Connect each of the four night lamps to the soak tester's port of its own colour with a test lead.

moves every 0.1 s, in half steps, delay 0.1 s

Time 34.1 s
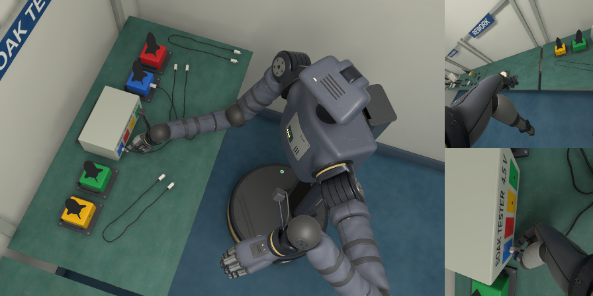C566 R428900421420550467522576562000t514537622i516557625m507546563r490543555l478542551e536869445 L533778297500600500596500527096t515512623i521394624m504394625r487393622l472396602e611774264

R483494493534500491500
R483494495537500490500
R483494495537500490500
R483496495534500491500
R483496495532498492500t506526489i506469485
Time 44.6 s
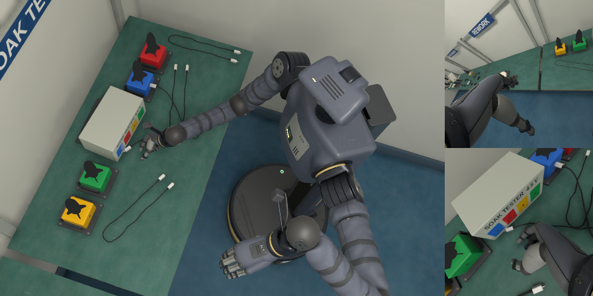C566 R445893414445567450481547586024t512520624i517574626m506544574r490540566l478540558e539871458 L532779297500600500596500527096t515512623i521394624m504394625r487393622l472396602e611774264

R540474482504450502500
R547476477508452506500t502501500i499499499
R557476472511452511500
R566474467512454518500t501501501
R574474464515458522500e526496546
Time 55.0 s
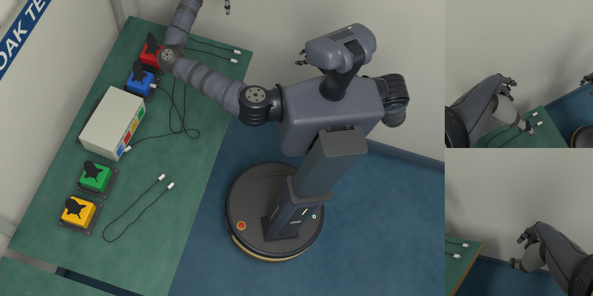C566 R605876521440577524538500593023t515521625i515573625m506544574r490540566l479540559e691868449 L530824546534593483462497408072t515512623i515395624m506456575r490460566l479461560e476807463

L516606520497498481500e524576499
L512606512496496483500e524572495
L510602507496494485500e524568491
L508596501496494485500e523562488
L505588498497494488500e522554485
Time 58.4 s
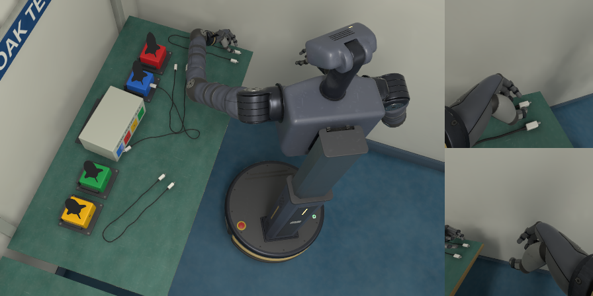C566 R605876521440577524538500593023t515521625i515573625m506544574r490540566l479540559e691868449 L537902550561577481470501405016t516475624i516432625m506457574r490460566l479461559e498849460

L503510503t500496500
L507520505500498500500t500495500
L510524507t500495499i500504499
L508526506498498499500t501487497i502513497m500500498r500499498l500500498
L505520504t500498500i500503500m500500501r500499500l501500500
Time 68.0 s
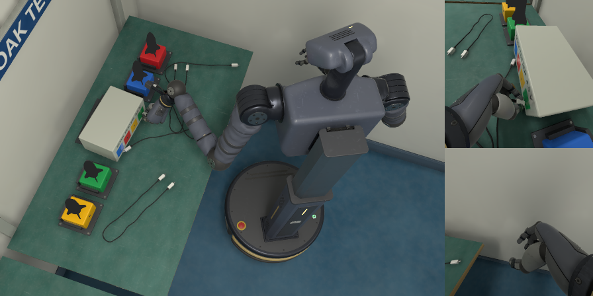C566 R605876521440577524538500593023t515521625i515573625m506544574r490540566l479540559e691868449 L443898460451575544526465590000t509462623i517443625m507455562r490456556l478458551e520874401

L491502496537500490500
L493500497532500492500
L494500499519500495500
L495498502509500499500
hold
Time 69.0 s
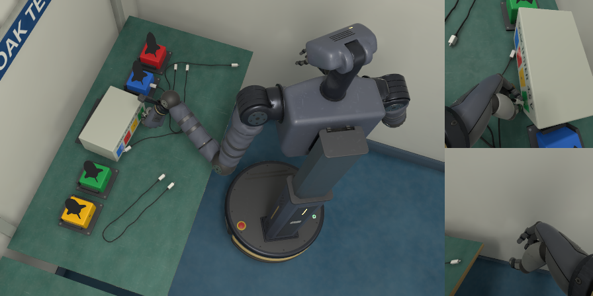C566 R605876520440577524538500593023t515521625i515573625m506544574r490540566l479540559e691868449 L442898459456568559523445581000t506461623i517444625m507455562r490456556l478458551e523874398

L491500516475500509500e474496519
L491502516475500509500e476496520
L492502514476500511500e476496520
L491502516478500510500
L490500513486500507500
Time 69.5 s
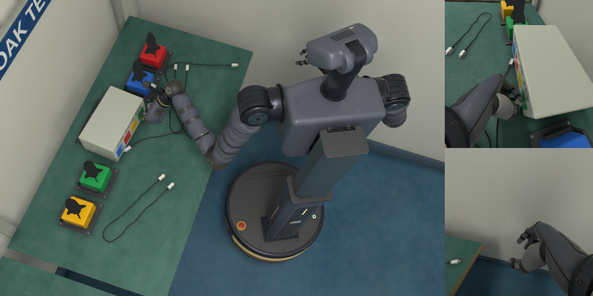C566 R606876520440577524538500593023t515521625i515573625m506544574r490540566l479540559e691868449 L441898461450577540526469591000t501460621i517448624m507455563r490456556l478458551e517873402

L493498512t509486493i503515492
hold
hold
L492500499515502496500t507510507i498490506m500501512r500503510l501503509
L488500493530502491500t506509506i498491505
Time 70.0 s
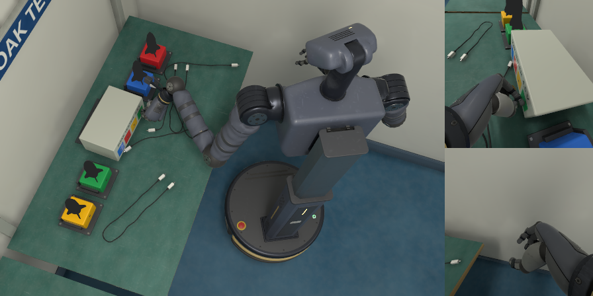C566 R605876521440577524538500593023t515521625i515573625m506544574r490540566l479540559e691868449 L440898462448577536527475593000t509448618i519458620m507455562r490456556l478458551e516873404

L487500490534500491500t507508504i498491504r500502508
L486502492533498488500t508500501i499495502m499500500r500500501l500499500
L487502495525498491500i500495502m500500497r500500497l500500498
L491500496512500497500t507501501l500500497
Lm500500497r500500497l500500497
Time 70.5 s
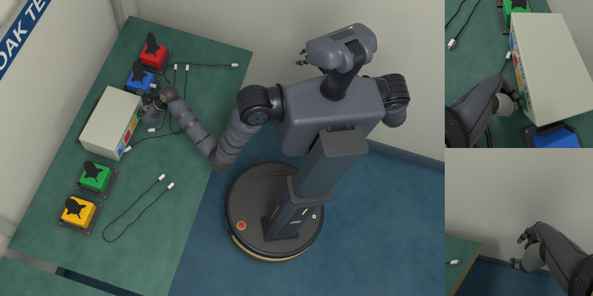C566 R606876521440577524538500593023t515521625i515573625m506544574r490540566l479540559e691868449 L439898461455569556524448582000t508453622i518456622m506456572r490459564l479461558e521874401

Lt506502501r500499498
L500500500500500500500t506502501i500496502m500500498l500499499
L500500500
Lt505502501i500496502
Li501495502
Lt505503501
L500500500t504503501i501495502
L510496496t504507502i501492503
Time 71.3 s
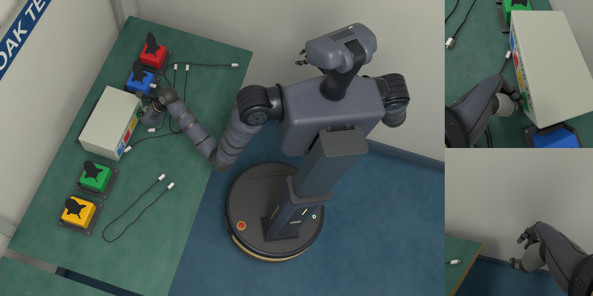C566 R605876521440577524538500593023t515521625i515573625m506544574r490540566l479540559e691868449 L439898461456569558524447581000t508453621i519455623m506456569r490459561l478460555e521874400

L525490491t503518502i499481504m500500503r500500502l501500502
L538480488t503526502i500473503m500500505r500502504l500500503
L545470487t502522501i499477501m500500505
L540470487t501513500i498487499r500501503l500500502
L530478491t501505500e510498487
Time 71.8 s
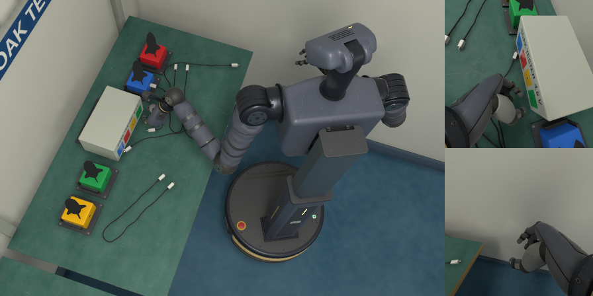C566 R605876521440577524538500593023t515521625i515573625m506544574r490540566l479540559e691868449 L447894458456569558524447581017t512476623i519431627m506456573r490460564l478460558e526875398

L515488496t502501500i498499499l501501501
Li498500500
Lt501499501
Li499500500
L502498501
L512492497t501500500i499501499
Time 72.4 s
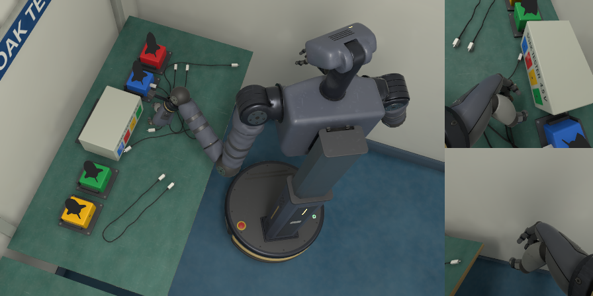C566 R605876521440577524538500593023t515521625i515573625m506544574r490540566l479540559e691868449 L451891457456569558524447581024t514480624i516426626m506456574r490460566l479461559e528875396

L525484491t501500500
L531462489
L527438492e488500503
L522428494e474498511
L518430494
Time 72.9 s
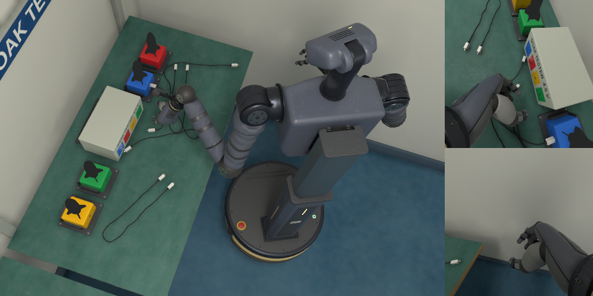C566 R605876521440577524538500593023t515521625i515573625m506544574r490540566l479540559e691868449 L456884455456569558524447581023t515480624i515427625m506456574r490460566l479461559e529875395

L512442497e488504534
L508456497502500501500e545522599
L507474499500500500500e574524627
Le546510576
L502500501
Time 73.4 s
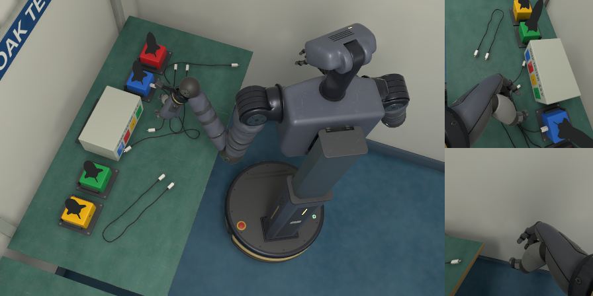C566 R605876521440577524538500593023t515521625i515573625m506544574r490540566l479540559e691868449 L460868454456568558524446581023t515480624i515427625m506456574r490460566l479461559e533878414

hold
hold
hold
hold
L501500503
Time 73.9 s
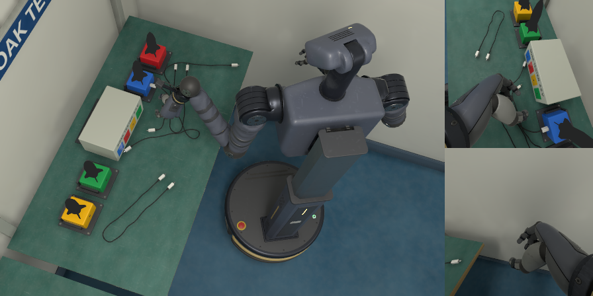C566 R605876520440577524538500593023t515521625i515573625m506544574r490540566l479540559e691868449 L460868454456569558524447581023t515480624i515427625m506456574r490460566l479461559e535878416

hold
L500500500
hold
hold
L498512499495496502500
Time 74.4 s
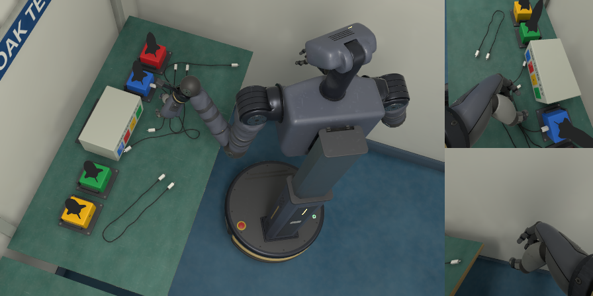C566 R605876521440577524538500593023t515521625i515573625m506544574r490540566l479540559e691868449 L460868454456569558524447581023t515480624i515427625m506456574r490460566l479461559e535878416

L494526498488490503500
L491540496481486503500
L489550495476482505500
L489562495469478506500e504500495
L487570495466474507500e499500502
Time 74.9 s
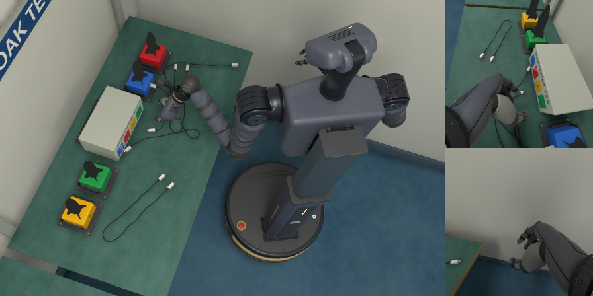C566 R605876521440577524538500593023t515521625i515573625m506544574r490540566l479540559e691868449 L458876453448574543516459590023t515480624i515427625m506456574r490460566l479461559e537878415

L483572495466474507500e495500511
L483570495467474506500e491498520
L486564496472476505500e488498523
L489554495476480505500
L491538496481486503500
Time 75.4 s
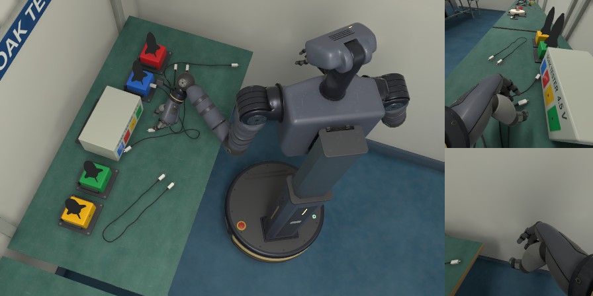C566 R605876521440577524538500593023t515521625i515573625m506544574r490540566l479540559e691868449 L453897450437578502493492599023t515480624i515427625m506456574r490460566l479461559e536878419

L494526498487492501500
L498514499493496501500
hold
hold
hold
hold
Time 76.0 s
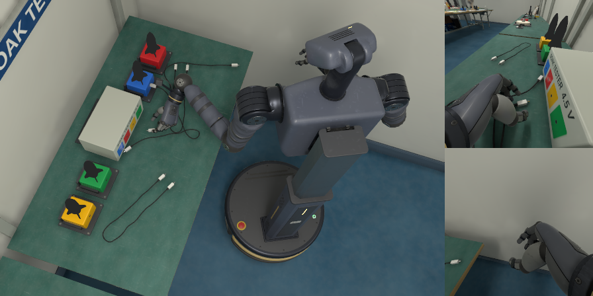C566 R605876521440577524538500593023t515521625i515573625m506544574r490540566l479540559e691868449 L452902449436576491487500599023t515480624i515427625m506456574r490460566l479461559e534878422

hold
hold
L499500497
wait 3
L500510496t500495500i500504500
L499522493
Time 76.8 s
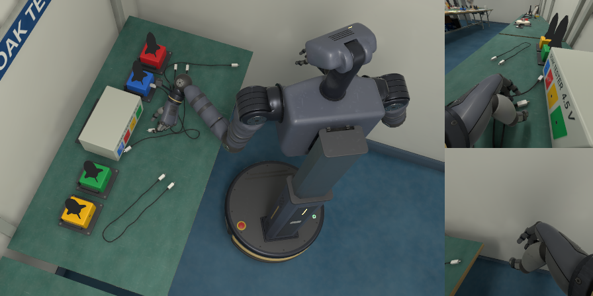C566 R605876521440577524538500593023t515521625i515573625m506544574r490540566l479540559e691868449 L452902449436577491487500599023t515480624i515427625m506456574r490460566l479461559e534878422

L498526490502498501500i500504500
L497524492t500496500i500504500
L500520496t500498500
L501512498t501488497i501512497m500500498r500499498l500500499
L500508500t500498499i500503499m499500500r500499500l500499500
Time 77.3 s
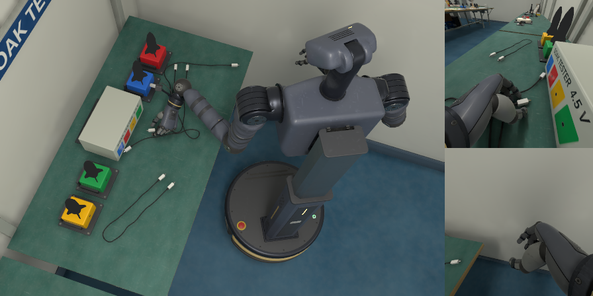C566 R605876521440577524538500593023t515521625i515573625m506544574r490540566l479540559e691868449 L452908447436576491486499599014t515474624i515432625m506456574r490460566l479461559e535878421

Lt500488497i501512497m500500498r500499498l500500499
Lt501482494i503517494m500500497r500500497l500500497
Lt501480493i503519493
Lt500487496i502511496m500500497r499500497l501499497
Lt499490497i501509497m500500497r499500497l501499498
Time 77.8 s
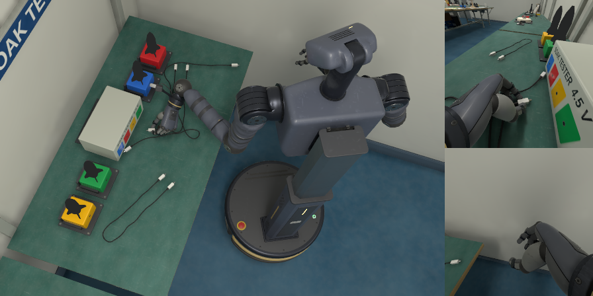C566 R605876521440577524538500593023t515521625i515573625m506544574r490540566l479540559e691868449 L452909447436576492486499599000t517464622i517443623m506456571r491460563l479461557e535878421

Lt501482493i503518493m500500497l501499498
L499500497t501478491i503522490m500500497r500499497l500500498
L497484488t501475490i503524489m500500497l500500498
L492468477t502475489i502524488m500500497r500499497l500500498
L491470476t502482493i500518492m500500497l500499498
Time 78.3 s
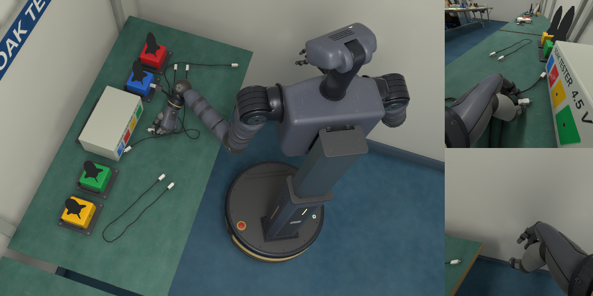C566 R605876521440577524538500593023t515521625i515573625m506544574r490540566l479540559e691868449 L451908446436577491486499599000t516464622i519443624m506456566r490459559l479460553e535878420

L493480480t502490497i500511496r500499498l500499498
L497482481503502499500t502492498i502509497m500499498
L500478485504504500500r500499499l500499499e499500476
L503478493504506500500t502488497i502511497r500499499
L504480500506506501500
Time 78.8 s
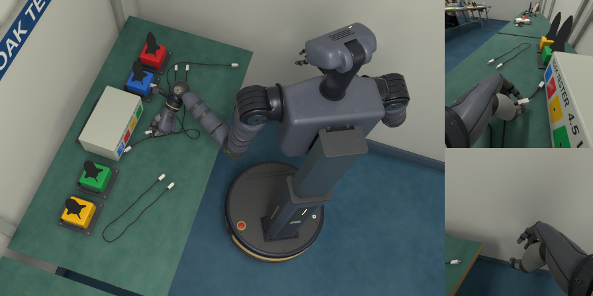C566 R605876521440577524538500593023t515521625i515573625m506544574r490540566l479540559e691868449 L450901441436577494488498599001t517465623i516443624m506455562r490458556l478459551e534878415

L506482507506506501500
L507482509506508501500
L515480515511512500500
L524478525515520500500
L532486538518528499500
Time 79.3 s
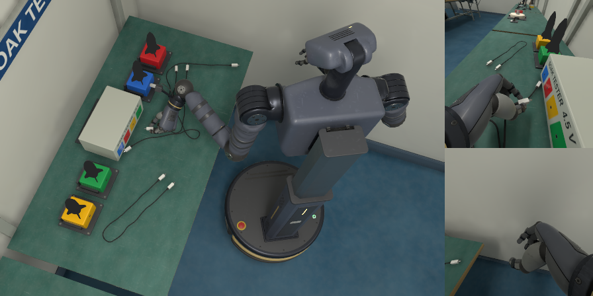C566 R605876521440577524538500593023t515521625i515573625m506544574r490540566l479540559e691868449 L452895443436577505496490599000t517464624i516442625m506455562r490457555l478458550e537878413

L533502545518532499500
L511514541515528500500e512498477
L482522536510522498500e488500486
L466524524505514498500t501487495i502514494e477500499
L465520516502506501500
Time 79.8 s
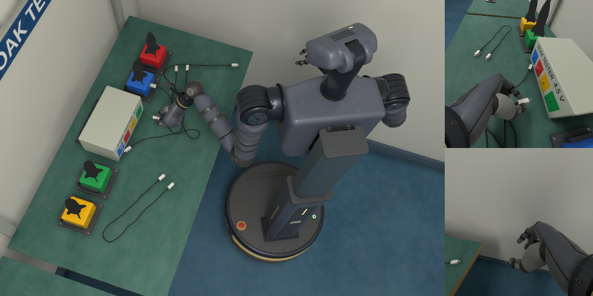C566 R605876521440577524538500593023t515521625i515573625m506544574r490540566l479540559e691868449 L456896455442575531520476595000t517464624i516442625m506455562r490457555l478458550e541878408

L479510508500502500500t501488496i502512496
L493502501500502500500
hold
hold
hold
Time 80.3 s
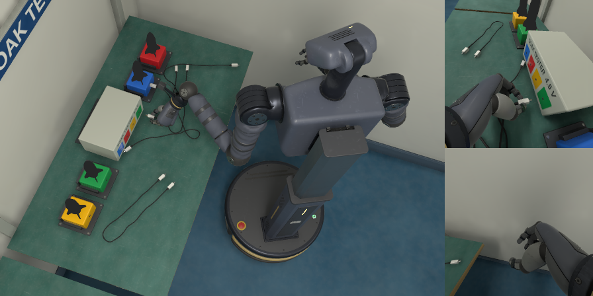C566 R605876521440577524538500593023t515521625i515573625m506544574r490540566l479540559e691868449 L451899457443575534524476594000t517464624i517442625m506455562r490457555l478458550e538878408

L487500510501490498500
L474500519499484497500
L471500518498490499500
L476500511500496500500
L483500504504498500500
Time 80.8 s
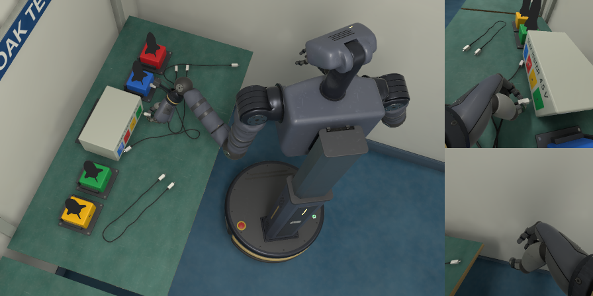C566 R605876521440577524538500593023t515521625i515573625m506544574r490540566l479540559e691868449 L447899460441575529517476596000t517464624i517442625m506455562r490457555l478458550e534878415

L487498499510500498500
L490498498519500495500
L491500501527500494500
L492502499529502493500e505500489
L490502498529502493500t502485495i502516494e503500488
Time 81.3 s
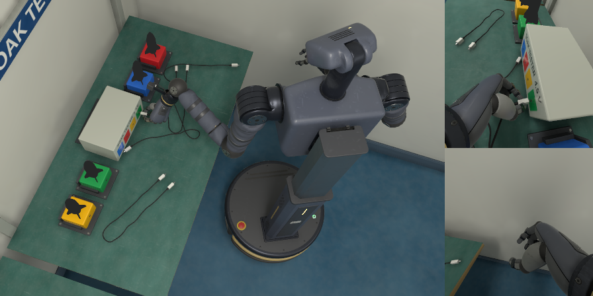C566 R605876521440577524538500593023t515521625i515573625m506544574r490540566l479540559e691868449 L443899460443573539515463592000t516464624i517442625m506455562r490457555l478458550e533878416

L492502499519500495500t503482493i503519492e502500494
Lt504479492i504522490
Lt504477490i504524488
Lt505474488i505527486
L495500502t505472487i506528486
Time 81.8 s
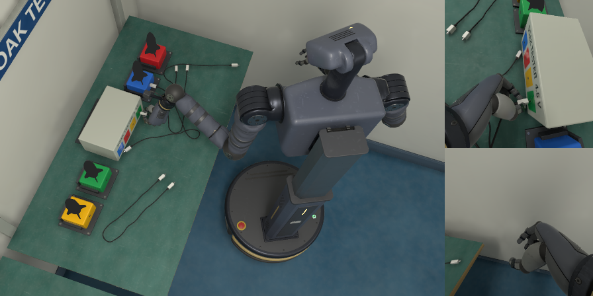C566 R605876521440577524538500593023t515521625i515573625m506544574r490540566l479540559e691868449 L443899460446569549513449585000t516464623i516443625m506455562r490457555l478458550e534878414

L495500502502500501500
L491502501515500496500
L489504500529500493500
L487504499535500493500
L485504500529500493500
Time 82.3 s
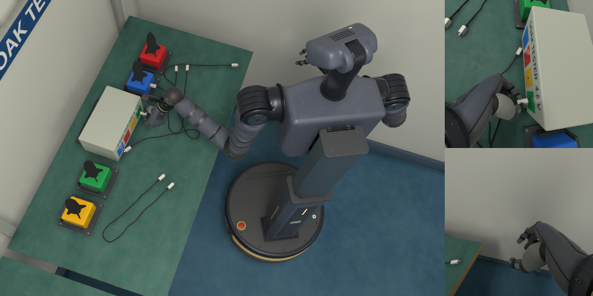C566 R606876521440577524538500593023t515521625i515573625m506544574r490540566l479540559e691868449 L443899460448564556511440579000t515463623i516443625m506455562r490457555l478458550e536878414

L487502505503502499500
L486500512477502508500
L487500514467500510500e475498509
L487498514465500511500
L486498513463500510500t508474488i506529485
